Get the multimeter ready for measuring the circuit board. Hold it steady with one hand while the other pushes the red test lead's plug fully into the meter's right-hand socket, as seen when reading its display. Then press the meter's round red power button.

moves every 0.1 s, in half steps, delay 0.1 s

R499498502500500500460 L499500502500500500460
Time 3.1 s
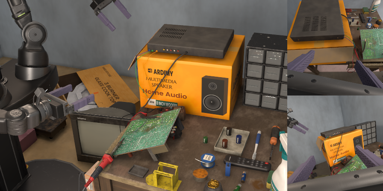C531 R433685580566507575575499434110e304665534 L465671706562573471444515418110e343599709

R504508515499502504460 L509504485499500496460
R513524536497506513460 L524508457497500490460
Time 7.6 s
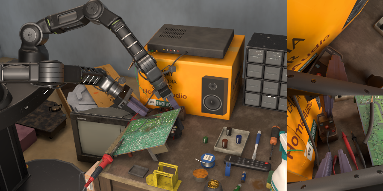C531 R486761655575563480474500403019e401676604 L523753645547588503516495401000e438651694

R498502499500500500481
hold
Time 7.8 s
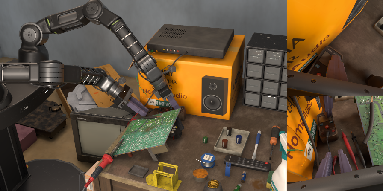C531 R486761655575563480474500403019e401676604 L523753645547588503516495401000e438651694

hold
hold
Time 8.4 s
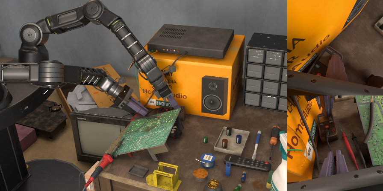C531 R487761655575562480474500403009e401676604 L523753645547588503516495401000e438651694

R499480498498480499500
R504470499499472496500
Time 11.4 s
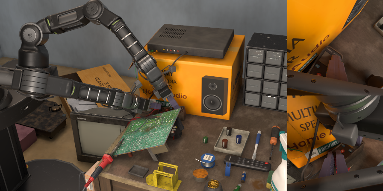C531 R502749650563554556571489431009e394670576 L523753645547588503516495401000e438651694

R506506498
R502510499
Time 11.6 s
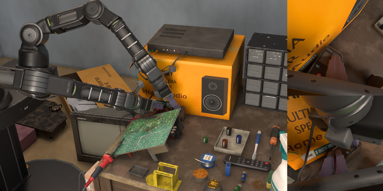C531 R503749650563554556571489431009e395671577 L523753645547588503516495401000e438651694

R500512500
R499512498
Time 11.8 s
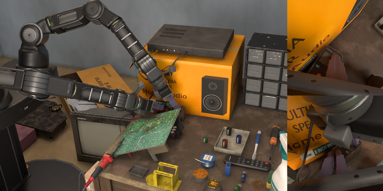C531 R504750650563554556571489431009e395672578 L523753645547588503516495401000e438651694

R499508498
R498506501
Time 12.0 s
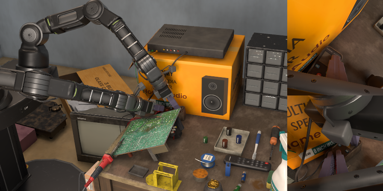C531 R504751650563554556571489431009e395674578 L523753645547588503516495401000e438651694

R496506501
R494510500
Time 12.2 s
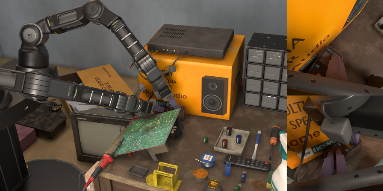C531 R504752649563554556571489431009e395674578 L523753645547588503516495401000e438651694

R492516500
R490524501
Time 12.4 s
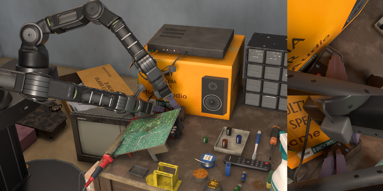C531 R504752649564553556571489430009e395675577 L523753645547588503516495401000e438651694

R488532501
R485534500
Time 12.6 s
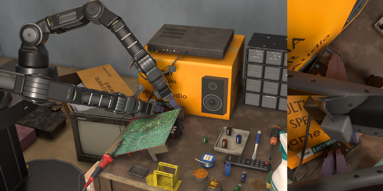C531 R504752649564552556571488430009e394676577 L523753645547588503516495401000e438651694

hold
R488526501
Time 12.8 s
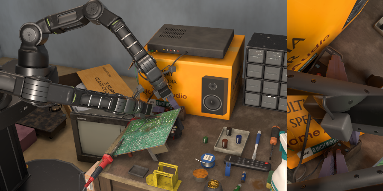C531 R504753649565551557570488430009e394678576 L523753645547588503516495401000e438651694

R492516502
R494506502
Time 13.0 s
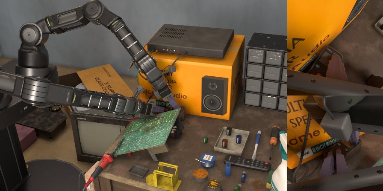C531 R504753649565551557570488430009e394678576 L523753645547588503516495401000e438651694

R498496501
R498492501
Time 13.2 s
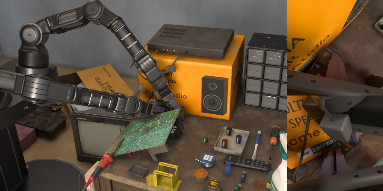C531 R504753649564552556571489430009e395676577 L523753645547588503516495401000e438651694

hold
R499492502
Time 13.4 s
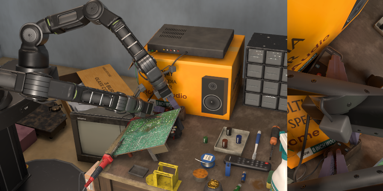C531 R504753649563554556571489430009e395675578 L523753645547588503516495401000e438651694

hold
hold
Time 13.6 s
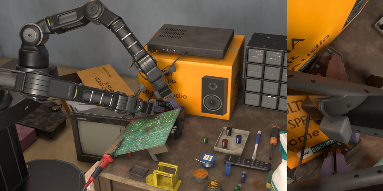C531 R504752649563554556571490430009e395674578 L523753645547588503516495401000e438651694

R498494501
R496496501499500498510
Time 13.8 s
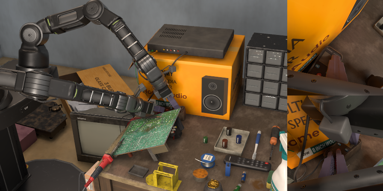C531 R504752649563554556571490430009e395674578 L523752645547588503516495401000e438651694

R496496501499500498505
hold
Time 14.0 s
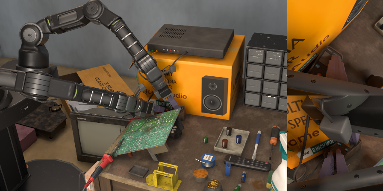C531 R504753649563554556571489430009e395674578 L523753645547588503516495401000e438651694

hold
R495496497
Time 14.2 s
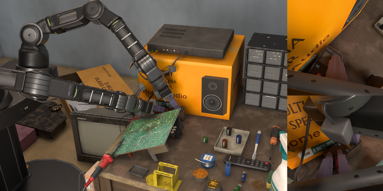C531 R504752650563554556571489430015e395674578 L523753645547588503516495401000e438651694

R486482487
R473460476 L498508501
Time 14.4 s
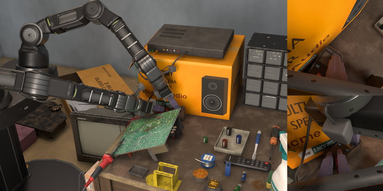C531 R503751649563554556571489430014e395673578 L523753645547588503516495401000e438651694

R460444465500502500500 L496498501
R450436457501504502540 L490486503
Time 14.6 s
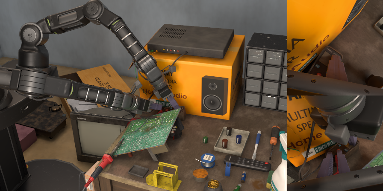C531 R500746646564554556571489430014e393669574 L523753645547588503516495401000e438651694

R446436450502510506540 L480480509500496494500
R444440444502514508540 L467482517501490487500
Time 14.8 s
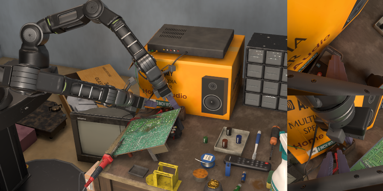C531 R494739641564554554569490428014e388661568 L522751645547588503516495401000e438650695

R445446440502516508540 L462492520503490487500
R445446438502518508535 L464496520503490487500
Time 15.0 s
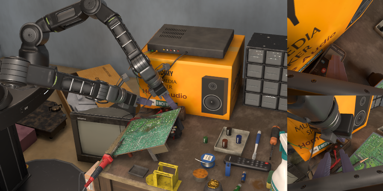C531 R488733634566556550565492424030e383652563 L518750647551586506520495402000e436645695

R445446440502518508500 L466500519501488487500
R447446441503518510500 L469504516501490489500
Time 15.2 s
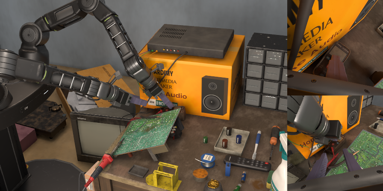C531 R482727627568557546559494420048e376644560 L514750649555583508523494403000e434641695

R452452444502516508500 L482510511
R456458451502514506500 L493516504
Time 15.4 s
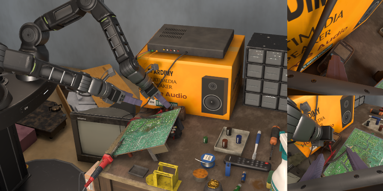C531 R477721621569559542554497416060e369636559 L511750651558581511526494404000e433639694

R465466462502512506500 L496516501
R474474472502510506500 L496512501
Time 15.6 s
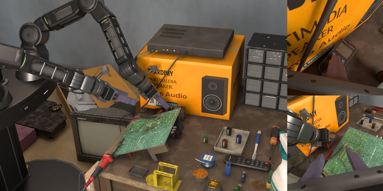C531 R472717616570560538549498413060e363629558 L511753651558581511526494404000e434640694

R486486485 L495510503
R495494495 L495510503
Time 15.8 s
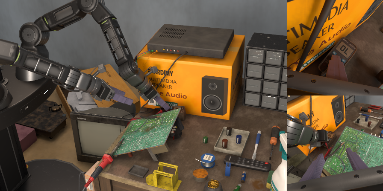C531 R470714613570561536546499411060e359625560 L511753651558581511526494404000e434641694

L496506501
L498500501
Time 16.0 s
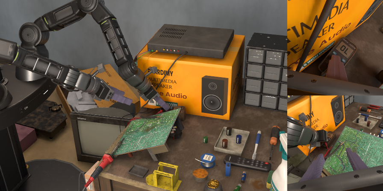C531 R470714613570561536546500411060e358624560 L511753651559580511526494404000e434641694

L498490501
L500482500
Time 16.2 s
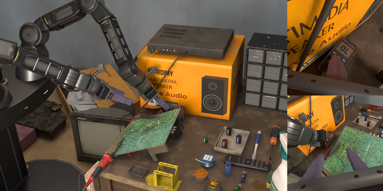C531 R470714613570561537547500412060e358624560 L511753651558581511526494404000e434641694

L500486500
hold
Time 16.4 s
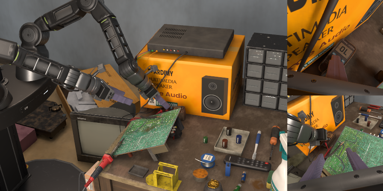C531 R470714613570561537547500412060e358624560 L511751651558581511526494404000e434640694

hold
L494472502
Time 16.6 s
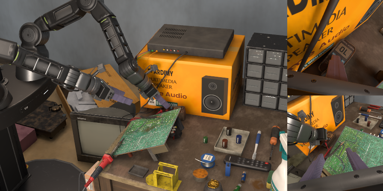C531 R470714613570561537547500412060e358624560 L511751651558581511526494404000e434639694

L488444501501500498540
L479432497502508493540
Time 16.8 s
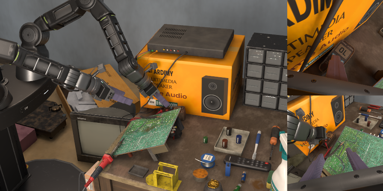C531 R470714613570561537547500412060e358624560 L511747652558581511526494404000e433638695

L467436494504516491540
L459442492505522488540
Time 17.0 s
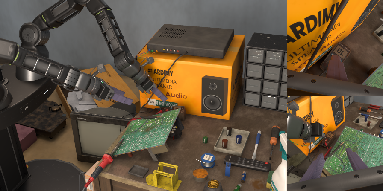C531 R470714613570561537547500412060e358624560 L508740651561579509522494403000e430632696

L456448489507526486540
L458454488507526486539
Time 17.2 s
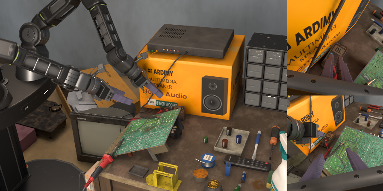C531 R470714613570561537547500412060e358624560 L503734650565575505512496401016e425626699

L462458489507522488500
L469466492506516490500
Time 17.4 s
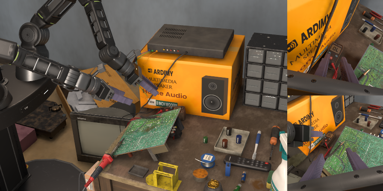C531 R470714613570561537547500412060e358624560 L498729649570572500502498400034e421622701

L478476493502512493500
L487486497501508496500
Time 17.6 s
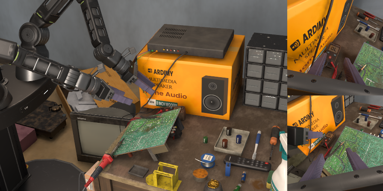C531 R470714613570561537547500412060e358624560 L495725648572569497497500400050e418619702

hold
hold
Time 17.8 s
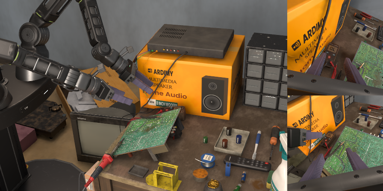C531 R470714613570561537547500412060e358624560 L494724647573568496494500400050e417617703

hold
hold
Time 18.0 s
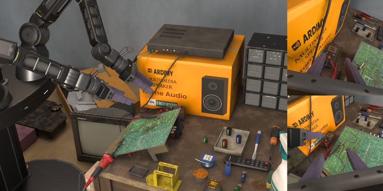C531 R470714613570561537547500412060e358624560 L494724647573568496494500400050e417617703

hold
hold
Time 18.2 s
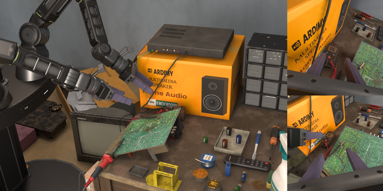C531 R470714613570561537547500412060e358624560 L494724647573568496494500400050e417617703

hold
hold
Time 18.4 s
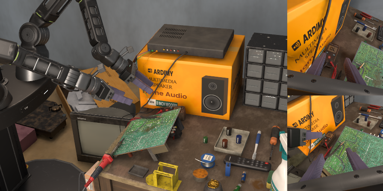C531 R470714613570561537547500412060e358624560 L495724647573568496494500400050e417617703

hold
hold
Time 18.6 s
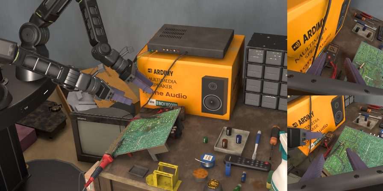C531 R470714613570561537547500412060e358624560 L495724647573568496494500400050e417617703

done
